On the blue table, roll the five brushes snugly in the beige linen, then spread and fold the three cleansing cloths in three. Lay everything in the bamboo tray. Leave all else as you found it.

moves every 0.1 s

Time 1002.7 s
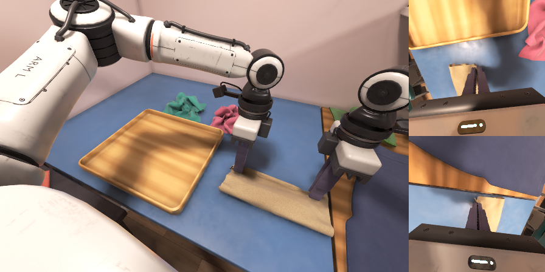C542 R568598302495599490459489410002e608528243 L525598322496599491541510590006e454517330 E532542

hold
L500501501
R501501501 L501502502
R501502502 L501502503
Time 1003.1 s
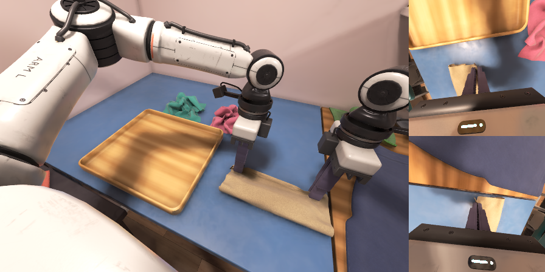C542 R568598302495599490459489410002e608528243 L525598322496599491541510590006e454517330 E532542

R501503502e498496501 L501502503
R501503502e499497500 L501502503
R501502502 L501503502
R501502501 L501503502
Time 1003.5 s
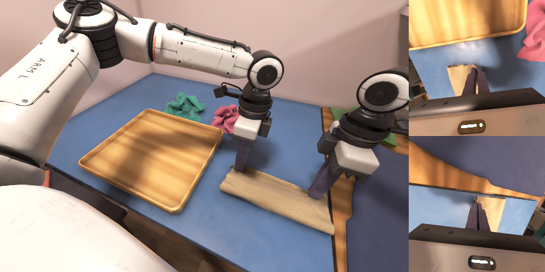C542 R568599303495599490458489410002e607528243 L526599323495599491541510590006e455518330 E532542

R500503500 L501502502
R500503500
L500501501
hold
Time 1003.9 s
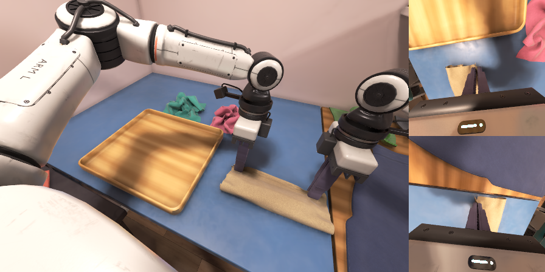C542 R568600303495599491459489410002e607528243 L526600324496599491541510590006e455518330 E532542

hold
hold
R501501500
R501501500500500500510 L500500500500500500505
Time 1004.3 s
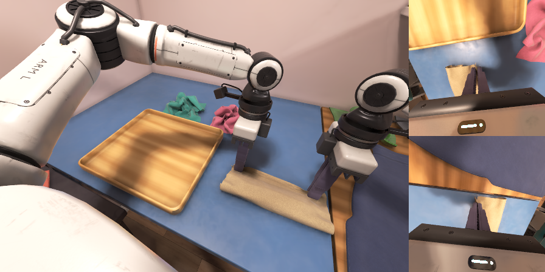C542 R568600303495599491459489410002e607528243 L526600324496599491541510590006e455518330 E532542

R501501500501500499506
R500500500501500499510 L500500500501500499507
R500499500501500499500 L500499500
R500499501501500500505 L501499501501500499505
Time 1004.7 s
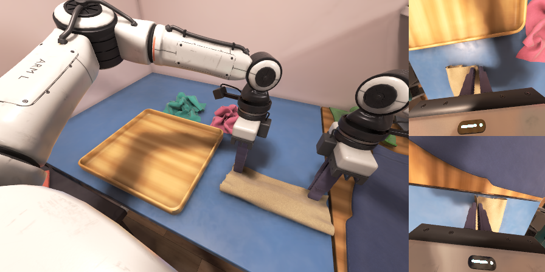C542 R568600303496600492459491409006e607528243 L526600324496600492541509591013e454518330 E532542

R500499501501500500500 L501499500
R500499501501500499507 L500499500502500500500
hold
R500499500501500500500
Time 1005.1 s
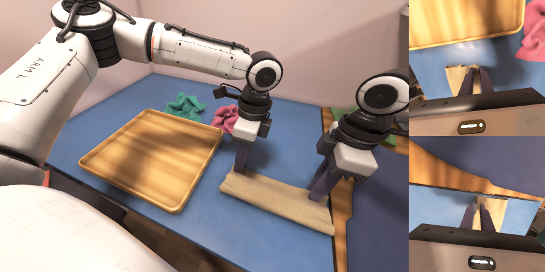C542 R569599303497600493458492409018e608527243 L526599324497600494541507591018e454517330 E532542

R500500500
hold
hold
R501499501 L501499501
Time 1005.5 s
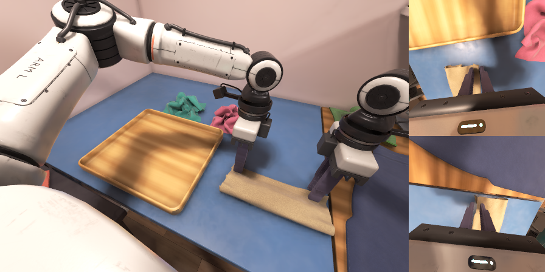C542 R569599303497600494458493409018e608527242 L526599324497600494541507591018e454517330 E532542

R502497502 L501497502e500494498
R502494502501500500500 L501494503501500499500e499494498
R502492502502500500507 L500492504502500499508
R503489502503500502500 L499489504502500499500
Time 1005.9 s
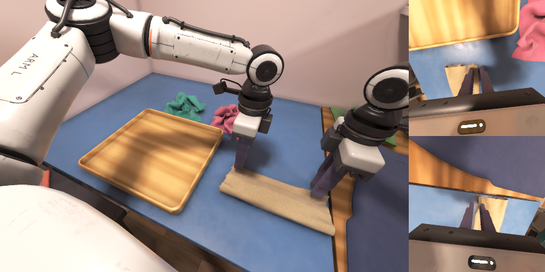C542 R570596304496600496458495409018e608526242 L526596325498600495541505591022e454515329 E532542

R504487500504500504519 L499487502502500499519
R503485496506501505500 L497486498502500499500
R501484491507501507529 L495485493502500498515
R498486484507500509500 L491486486501500497500
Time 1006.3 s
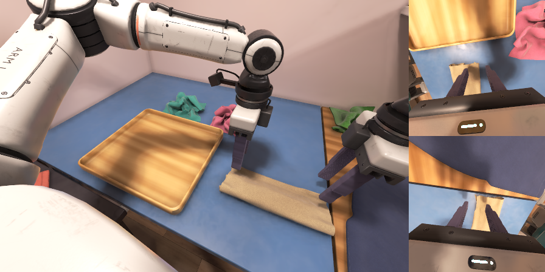C542 R570589301487599505458499409053e614526234 L524590324501600498542501591052e450512328 E532542

R496489477506500510513 L487489480500500496514
R494494473505500510500e519506463 L486494476499500496500e477494498
R493499473504500510500e516507464 L486499475498500496500e480495497
R493504477503500508500 L488505479498500498500e485501499
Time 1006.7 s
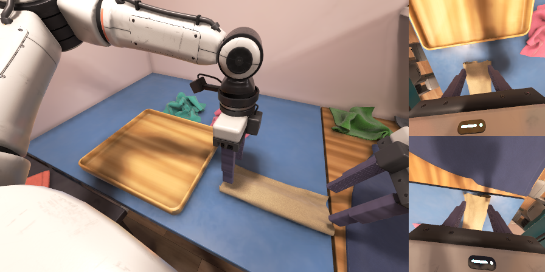C542 R568588290473595513458501409066e622529218 L518588313507600497541499591067e441510327 E532542

R494508483502500505500 L492508485499500499500e492504501
R496510490500500503500 L496510490e496504502
R498511494500500502500 L497510494499500500500e499503501
R498510497 L498510498
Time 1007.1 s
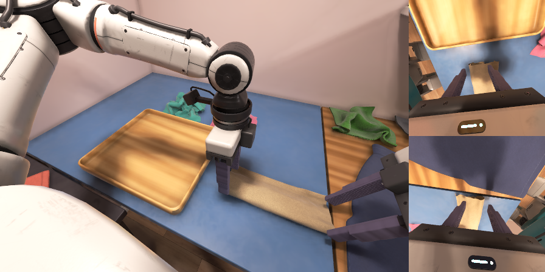C542 R566592286469594515458500409066e625532211 L516592309508600497541500591067e439511327 E532542

R499508500 L500509499
R499508501 L500509500
R499508501 L500509500
R499508500 L500508500
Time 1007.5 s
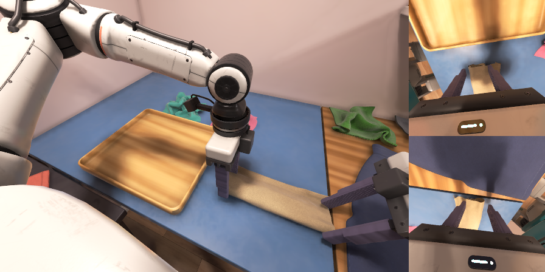C542 R566595286469594515458500409066e625534211 L516596309508600496542500591067e439513328 E532542

R499508500 L500508500
R499508501 L500508500
R498507501 L500507500
R499505500 L500505500
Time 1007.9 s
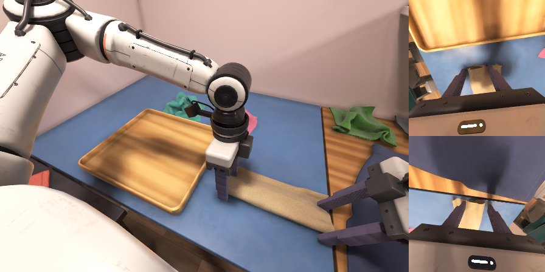C542 R565599286469594515458500409066e625535212 L516600309508600496542500591067e440515329 E532542

R499504500 L500504500
hold
hold
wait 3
L501501499
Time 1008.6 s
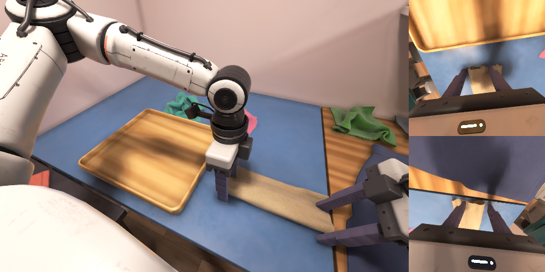C542 R565599286469594515458500409066e625535212 L516600309508600496542500591067e440515329 E532542

hold
R500501501
hold
hold
hold
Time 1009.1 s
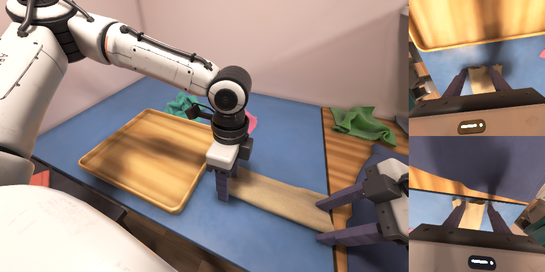C542 R565600287469594515458500409066e625536212 L517600309508600497541500591067e440515329 E532542

R500500500500500500496 L501501500500501500496
hold
hold
R500500500500500500496
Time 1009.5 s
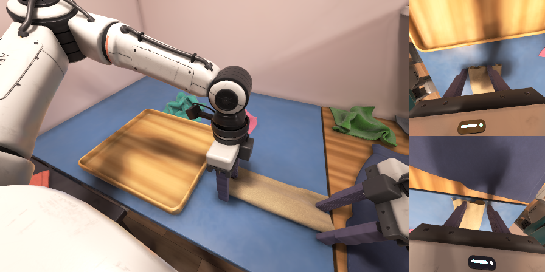C542 R565600287469594515458500409058e625536212 L517600309508600497542499591063e441515329 E532542

L500500500499500500496
R500500500500500500496
L500501500500499500496
R500500500500500500496
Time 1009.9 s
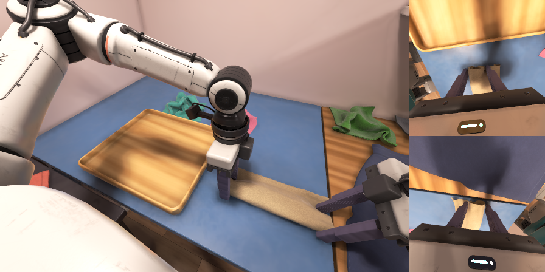C542 R565600287469594515458500409050e625536212 L517600309508600497541500591055e441515329 E532542

L499501500500500500496
R500500500500500500496
L500501500500500500496
R500500500499500500496
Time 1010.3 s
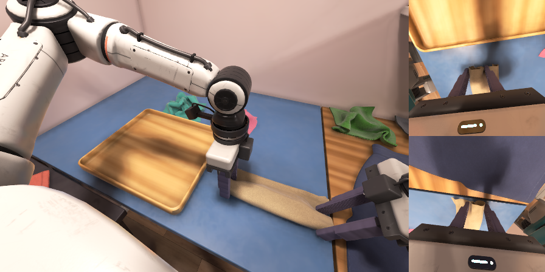C542 R565600286469594515458500409042e625536212 L517600309508600497542499591047e440515329 E532542

L500500500499500500496
R500500500500499500496
L500501500500500500496
R500500500500500500496
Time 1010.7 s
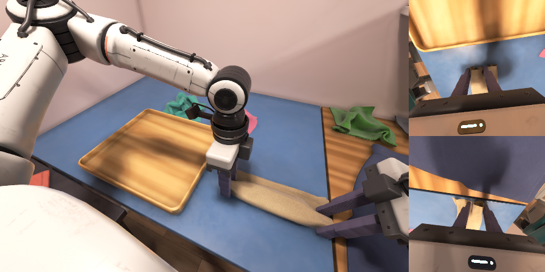C542 R565599286469594514458500409034e625536213 L517600309508600497542500591039e440515329 E532542

L500501500500500501496
R500501500500500500496
L500501500500500500496
R500500500500500500496
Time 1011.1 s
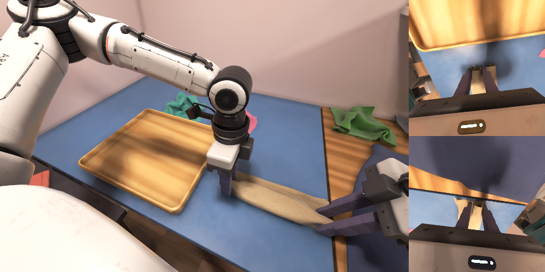C542 R565600286469594514458500409026e625536212 L517600309508600497542500591031e441515329 E532542

L499501499499500500496
R500500500500500500496
L500501500500500500496
R500500500500500500496
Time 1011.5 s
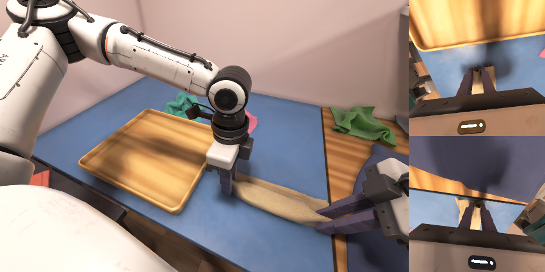C542 R565600286469594514458500409018e625536212 L517600309508600497542500591023e440515329 E532542

L500501500500500500496
R500500500500500500496
L500501500500500500496
R500501500500500500496
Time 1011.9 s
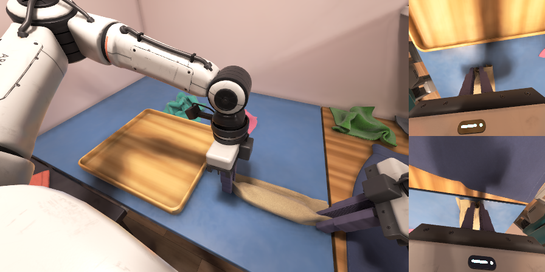C542 R565599286469594514458500409010e625536212 L517600309508600497541499591015e440515329 E532542

L500501500500501500496
R500500500500500500497
L499501500499500501497
R500501500500500500497
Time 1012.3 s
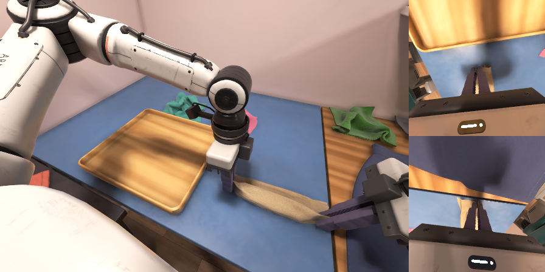C542 R565599286469594515458500409005e625536212 L517600309508600496542500591008e440515329 E532542

L500501500500500500497
hold
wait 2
R500500500500500500506
L499501500500500500506
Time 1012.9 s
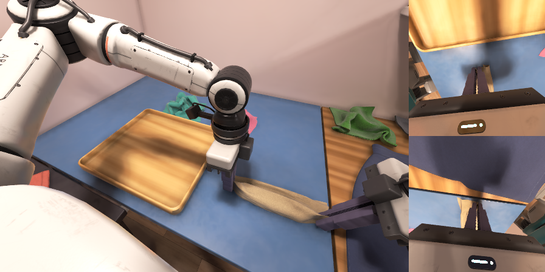C542 R565599286469594515458500409005e625536212 L517600309508600496542500591005e440516329 E532542

hold
hold
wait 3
R501499500500500500492 L499499500500500501492
R501497500 L499497500
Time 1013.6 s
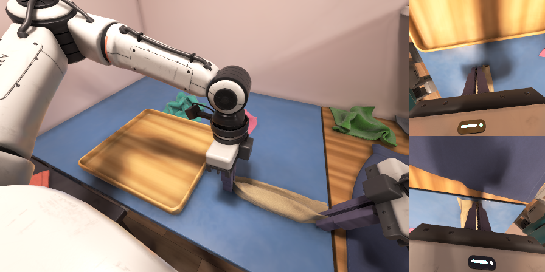C542 R565599286469594515458500409006e625536212 L517600309508600496542500591005e440515329 E532542

R501495500 L499495501
R501493500 L499493501
R501492500 L499492501
R501492499 L499492501
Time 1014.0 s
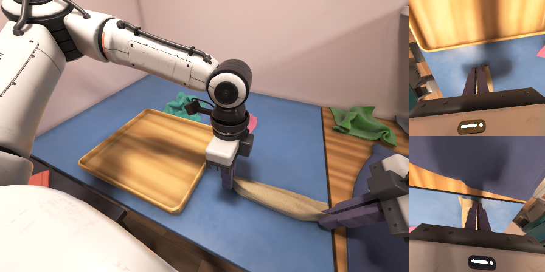C542 R565597286469594515458500409005e625535212 L516597309508600496542500591005e440514329 E532542

R500493499 L500493501e498494498
R500495500 L500495500
hold
hold
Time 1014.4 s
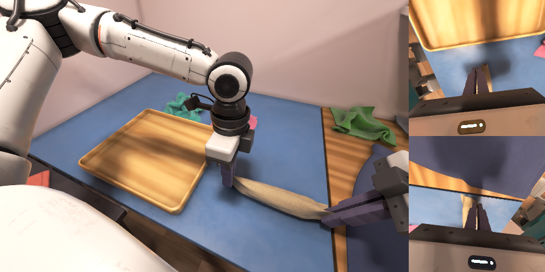C542 R565594286469594515458500409005e625534212 L516595309508600496542500591005e439513328 E532542

hold
hold
hold
hold
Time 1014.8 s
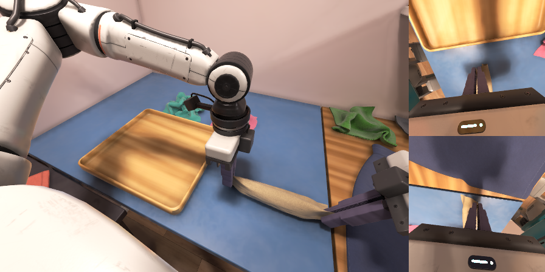C542 R565594286469594515458500409005e625534212 L516595309508600496542500591005e439513328 E532542

R500498500 L499497501
R500495500 L499494501
R500491501 L499491501
R500488501 L498489501
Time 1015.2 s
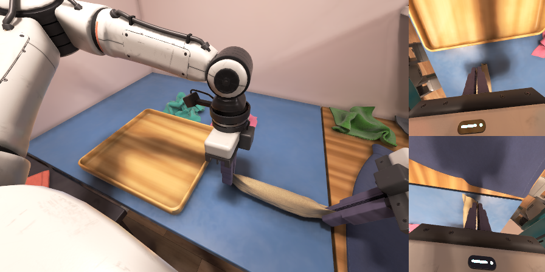C542 R565592286469594515458500409005e625533212 L516593310508600497542500591005e438512328 E532542

R500486501 L497487502
R500485501e498489502 L497486502
R501486501e498490502 L498486502
R501487501 L498487502
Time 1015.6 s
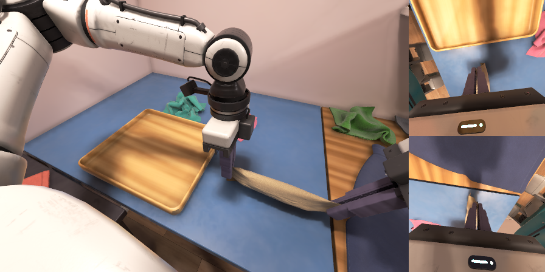C542 R565586287468594515458500409005e624530213 L515587310508600496542500591005e436510327 E532542

R501491500 L498491502
R501494500 L498494502
R501497500 L499497501
L499499501
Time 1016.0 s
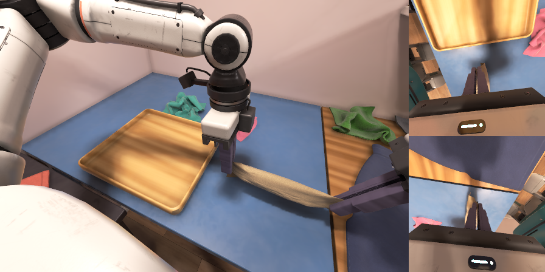C542 R565583287468594515458500409005e624529213 L515584311508600496542500591005e436510326 E532542

R502500499
hold
hold
hold
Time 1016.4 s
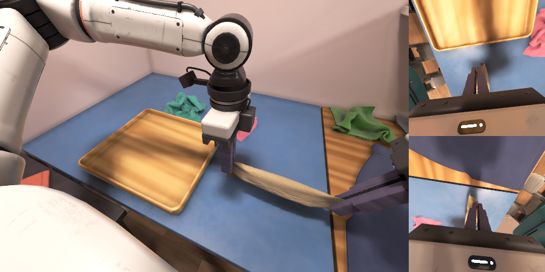C542 R565583287468594515458500409005e624528213 L515584311508600496542500591005e436509326 E532542

hold
hold
hold
hold
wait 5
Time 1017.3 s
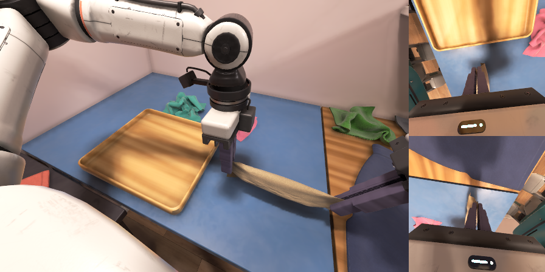C542 R565583287468594515458500409005e624528213 L515584311508600496542500591005e436509326 E532542

hold
hold
hold
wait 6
R497498503 L494498503
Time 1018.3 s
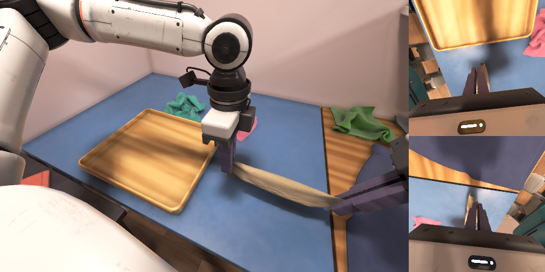C542 R565583287468594515458500409005e624528213 L515584311508600496542500591005e436509326 E532542

R492496507 L489496507501500500500
R485493511501500499500 L482493512
R480491514503500500500 L477490516502500499500e473500493
R476489517503500500500 L474489518503500499500
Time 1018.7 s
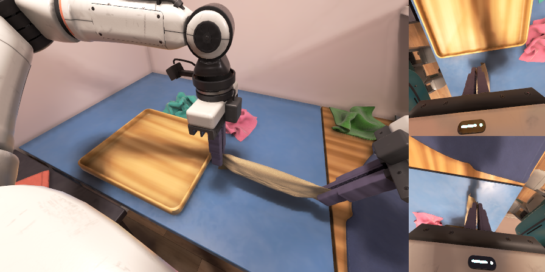C542 R558580292468593517458502409005e621527219 L508581315510599498542498591005e427510324 E532542

R474489519503500500500 L471490519503500500500
R473491520503500500500e487490523 L470492520502500500500
R472494520503500500500 L470494520502500500500
R471497520503501500500 L469497521503500500500
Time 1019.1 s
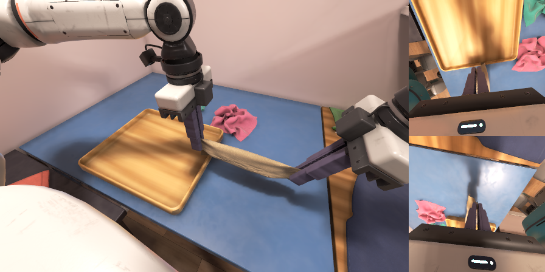C542 R546576301468592520459505409005e616523230 L496577324512599501542494591005e413514321 E532542

R471499520504501501500 L469500521503500500500
R471500520504500501500 L469501521
R471501520503500500500e482496523 L470501521502499500500e476512487
R471502521503500500500e480496523 L469501521503499500500
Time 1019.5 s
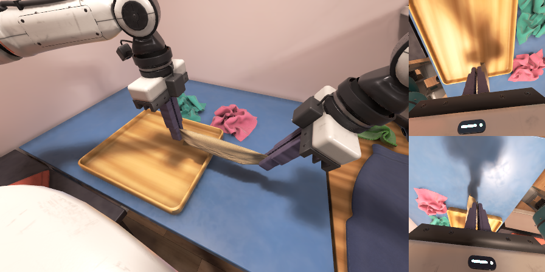C542 R532576309467591525458509410005e608522240 L482577333513599504542491590005e401521315 E532542

R471501520503500500500e480497521 L469500520503500500500
R471501520503500500500e479498520 L470501521503500500500
R471501520503500500500e477497520 L470501521503500500500
R471501521503500501500e477499519 L469501521502500500500
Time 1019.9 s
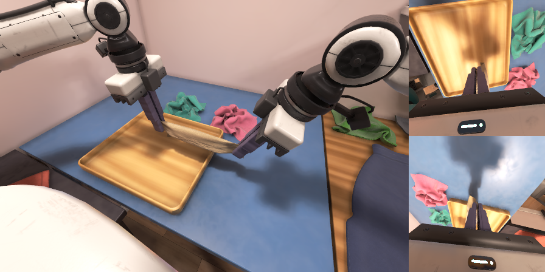C542 R519576318466590528459512410005e598521250 L469577342514599508542487590005e392528309 E532542

R471501521504500501500 L470500521502500500500
R472502520 L471501520503500500500
R474503519503500500500 L472503520
R476506519 L475506519502500500500
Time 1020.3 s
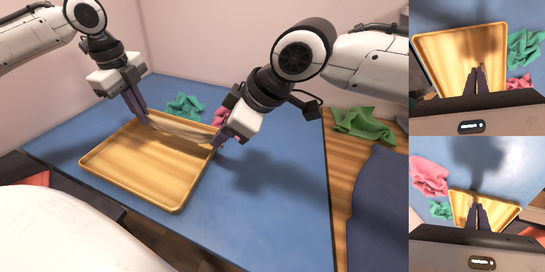C542 R506577327465588531459516410005e587522258 L456578350515598510542484590005e387534304 E532542

R480510519502501500500 L479509519
R484514518 L483512518
R487516517501500500500e483508509 L485515517501499500500
R489516517e483507508 L488515517
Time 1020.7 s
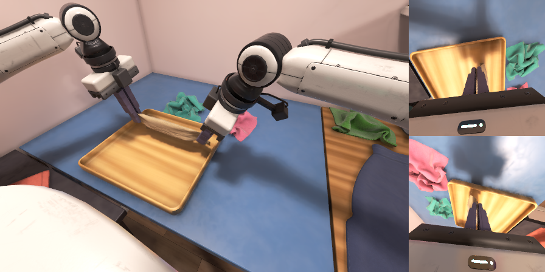C542 R498582335465588533459517410005e578525263 L448583358515598511541483589005e385537301 E532542

R491515516 L490515517
R495514516 L494513517
R500512516 L498511516
R504511515 L503510515
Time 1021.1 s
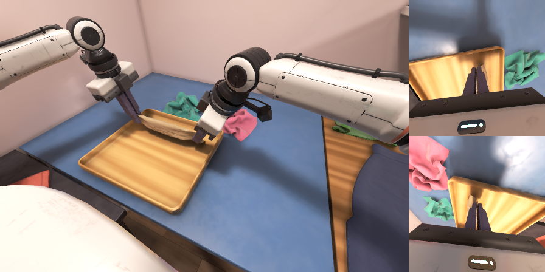C542 R495588342465588533459517410005e571529266 L445589365515598511541483590005e386537303 E532542

R507510515 L506509515
R508509514 L506508514
R508508514 L506507514
R508507513 L507506513
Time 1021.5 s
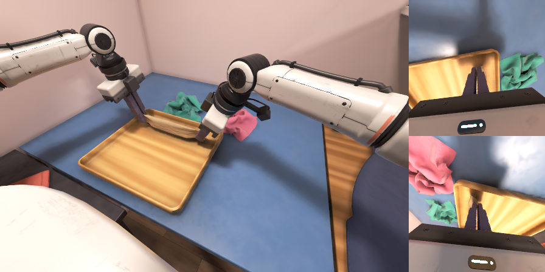C542 R497592348465588533459517410005e568533267 L448593372515598512541483590005e389535307 E532542

R507506512 L507505512
R507504511 L506504511
R506504510 L505503510e507492506
R505504508 L504502508
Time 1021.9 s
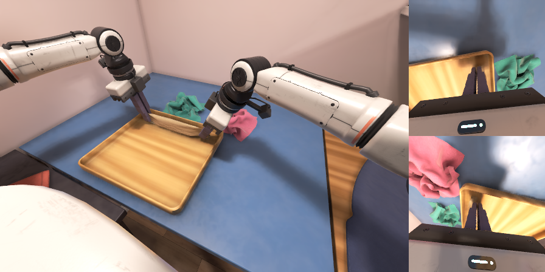C542 R500594353465588533459517410005e565536268 L450595376515598512541483590005e392532310 E532542

R504503505 L503501506
R503501503
L501500501
R502500500
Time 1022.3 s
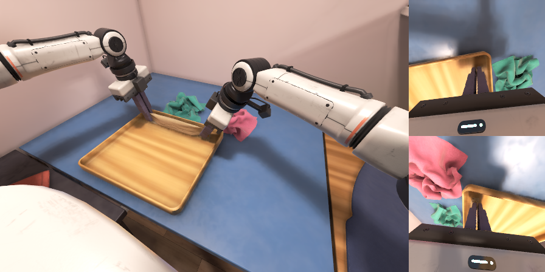C542 R500595355465588533459517411005e564536268 L450596378515598512541483589005e393531311 E532542

hold
hold
hold
hold
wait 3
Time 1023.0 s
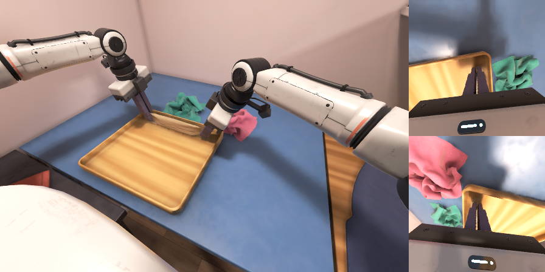C542 R500595355465588533459517411005e564536268 L450596378515598512541483589005e393531311 E532542

hold
hold
hold
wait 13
R502501500 L501500500
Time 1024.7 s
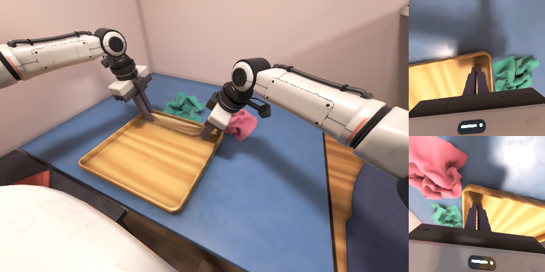C542 R500595355465588533459517411005e564536268 L450596378515598512541483589005e393531311 E532542

R502502501 L502501501
L503502501
L503502501
hold
